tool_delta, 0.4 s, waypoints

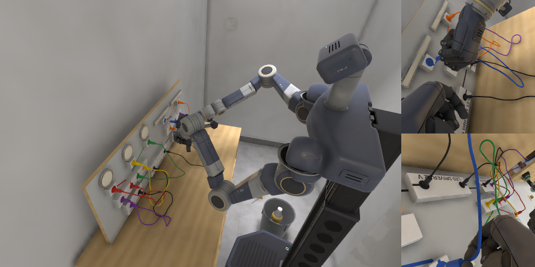R -115 621 934, -99 -6 16, -16 53 -83, 0, tips 17 36 107, 19 52 109, 6 45 62, -10 43 56, -22 42 51. L -52 643 758, -5 100 -2, 33 0 -95, 11, tips 17 -29 106, 18 -66 108, 7 -43 74, -10 -41 66, -22 -40 59. Base. Camera 878, 1 59 80, 100 -2 0

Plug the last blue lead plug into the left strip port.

R500501498t501506497i502494496m500499501r500500500l501500500 L500500500500500500501t500500500i500500500m500500500r500500500l500500500 B500500500
